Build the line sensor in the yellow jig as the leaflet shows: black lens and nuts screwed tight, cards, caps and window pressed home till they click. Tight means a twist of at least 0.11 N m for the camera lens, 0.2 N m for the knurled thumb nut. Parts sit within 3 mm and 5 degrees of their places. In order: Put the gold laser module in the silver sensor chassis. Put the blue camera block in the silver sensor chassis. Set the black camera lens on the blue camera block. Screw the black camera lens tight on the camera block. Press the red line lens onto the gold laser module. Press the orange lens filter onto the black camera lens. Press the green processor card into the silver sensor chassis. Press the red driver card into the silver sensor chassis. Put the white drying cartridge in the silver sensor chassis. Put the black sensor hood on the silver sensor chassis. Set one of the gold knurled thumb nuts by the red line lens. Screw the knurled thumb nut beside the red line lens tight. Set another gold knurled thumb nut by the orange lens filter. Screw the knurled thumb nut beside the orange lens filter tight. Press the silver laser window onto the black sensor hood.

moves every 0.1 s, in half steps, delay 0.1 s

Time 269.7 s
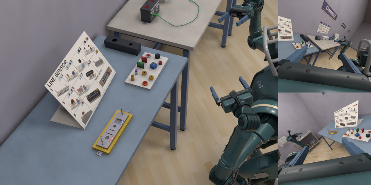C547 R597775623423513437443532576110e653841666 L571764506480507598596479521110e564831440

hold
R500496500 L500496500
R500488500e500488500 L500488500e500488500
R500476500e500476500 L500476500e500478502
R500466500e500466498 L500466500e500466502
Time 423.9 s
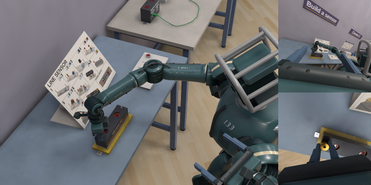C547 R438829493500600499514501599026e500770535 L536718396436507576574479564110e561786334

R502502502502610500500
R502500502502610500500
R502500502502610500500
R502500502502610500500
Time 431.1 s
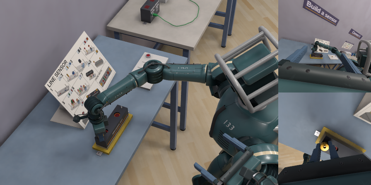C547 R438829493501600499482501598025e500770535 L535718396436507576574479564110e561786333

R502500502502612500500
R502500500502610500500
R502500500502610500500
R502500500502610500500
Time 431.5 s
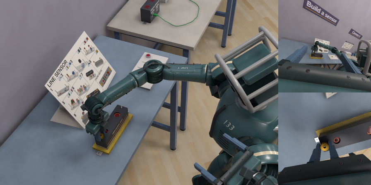C547 R438829494500600500561500579025e500771535 L535718396436507576574479564110e561786333

R502500500500610502500
R500500500500610502500
R500500500500610502500
R500500500500610502500
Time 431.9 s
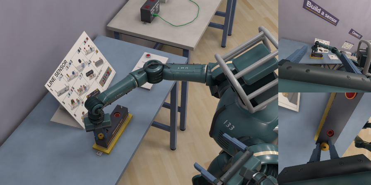C547 R438829494501600500600499498025e500771535 L535718396436507576574479564110e561786333

R500500500502610502500
R500500500502578502500
R498500500500534502500
hold
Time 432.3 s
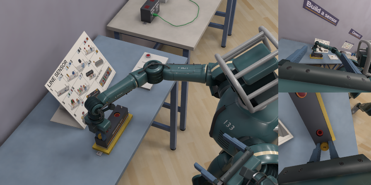C547 R438829494501600500578499438025e500771535 L535718396436507576574479564110e561786334

hold
R498500500500500500510
R498500500502500500509
hold
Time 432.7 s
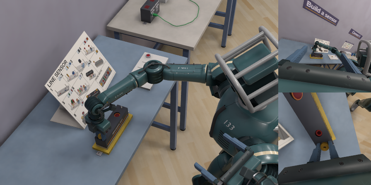C547 R438829494501600500577499437028e500771535 L536718396436507576574479564110e561786333

hold
R502498500500498500500
R500500500498466500500
R500500500498422500500
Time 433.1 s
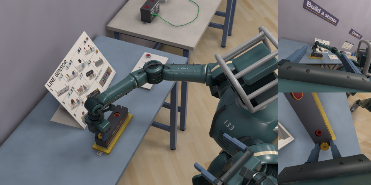C547 R438829494501600500580500440034e500771535 L535718396436507576574479564110e561786333

R500500500500398498500
R500500500500392498500
R500500500500390498500
R500500500500390498500
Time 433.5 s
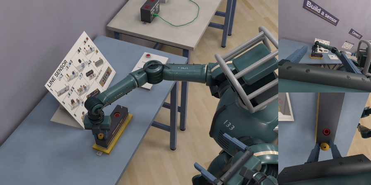C547 R438829494501600500600499500034e500771535 L535718396436507576574479564110e561786333

R500500500500390498500
R500500500500390500500
R500500500498390500500
R500500500498390498500
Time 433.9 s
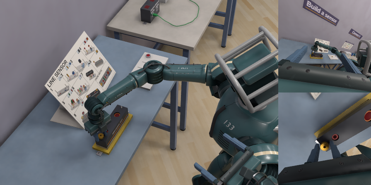C547 R438829494500600500560500580034e500771535 L535718396436507576574479564110e561786333

R500500500500390498500
R500500500500390498500
R500500500500388498500
R500500500500390498500
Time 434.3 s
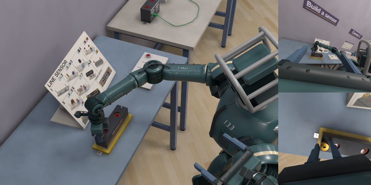C547 R438829494501600500481500598034e500771535 L535718396436507576574479564110e561786333

R500500500500390500500
R500500500498390498500
R500500500498390498500
R500500500500390498500
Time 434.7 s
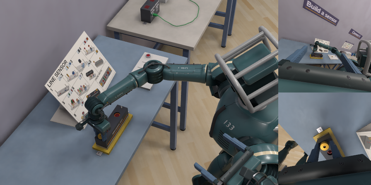C547 R438829494501600500421500561034e500771535 L535718396436507576574479564110e561786333

R500500500500390500500
R500500500500390498500
R500500500500390498500
R500500500500390498500
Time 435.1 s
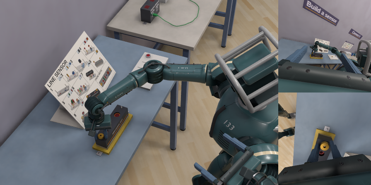C547 R438829494500600500404501473034e500771535 L536718396436507576574479564110e561786333

R500500500498390498500
R500500500498388498500
R500500500500390498500
R500500500500390498500
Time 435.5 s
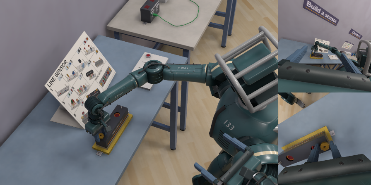C547 R438829494501600500455500410034e500771535 L535718396436507576574479564110e561786333

R500500500500390498500
R500500500500392498500
R500500500500424500500
R500500500500466500500
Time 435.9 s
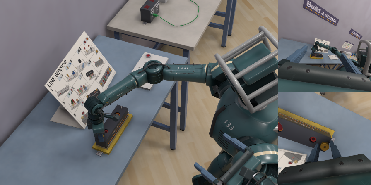C547 R438829494501600500532500405034e500771535 L535718396436507576574479564110e561786333

hold
R500500500500500500466
hold
hold
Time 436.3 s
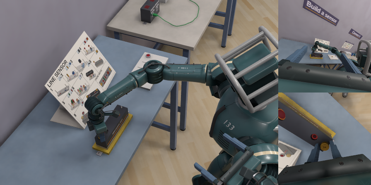C547 R438829494500600500539500408027e500771535 L535718396436507576574479564110e561786333

hold
R500500500500502500500
R500500500500534500500
R500500500500578500500
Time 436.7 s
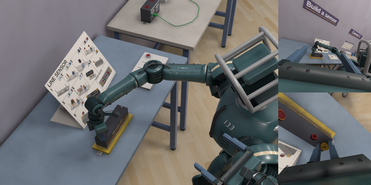C547 R438829494500600500539500408025e500771535 L535718396436507576574479564110e561786333

R500500500502602502500
R498500502502608502500
R498500502502610502500
R500500502502612502500
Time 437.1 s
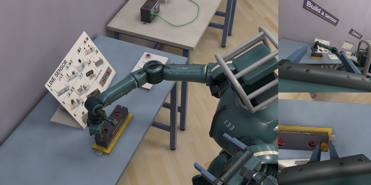C547 R438829493501600499462500407024e500771535 L536718396436507576574479564110e561786333

R500500502502610502500e500492502
R500500502502610502500
R500500502504610503500
R500500502504610503500
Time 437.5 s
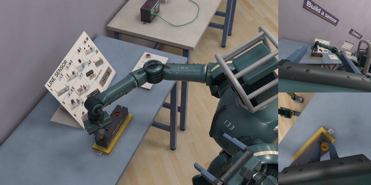C547 R438829493501600499410501456024e500770535 L535718396436507576574479564110e561786334

R500500502502610502500
R500500502502610502500
R500500502502610502500
R500500502502610502500
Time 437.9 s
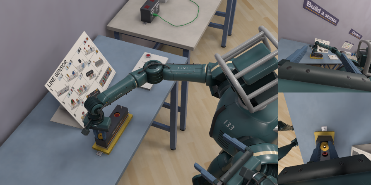C547 R438829493501600499407501536024e500771535 L535718396436507576574479564110e561786334

R500500502502610502500
R500500502504610503500
R500500502504612503500
R502500502504612503500
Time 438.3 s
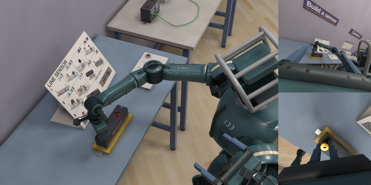C547 R438829493501600499473501596024e500771535 L535718396436507576574479564110e561786334

R502500502504610503500
R500500502504610503500
R500500502502610502500
R502500500502610502500
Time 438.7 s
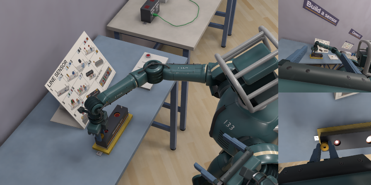C547 R438829494501600499544500590024e500771535 L535718396436507576574479564110e561786334

R500500500502610502500
R500500500502610500500
R500500500502610502500
R500500500502610502500e502492502
